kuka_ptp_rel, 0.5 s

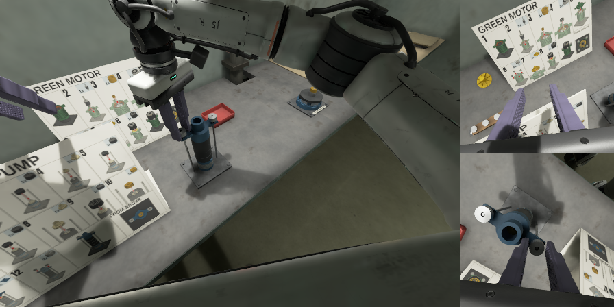R joints 97 -3 -84 66 -86 98 -165, 478 66 215, -1 0 -100, -82 57 1, 30. L joints 97 70 -63 128 -100 100 62, 455 314 333, 56 9 -82, 15 -99 0, 43. Torso joints 387. Base. Camera 144 -12 529, 60 -10 -79, -16 -99 0

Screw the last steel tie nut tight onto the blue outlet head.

R: PTP_REL {A1 0.02, A2 -0.05, A3 -0.06, A4 -0.07, A5 0.04, A6 -0.01, A7 0.75}
R: GRIP(0.0)
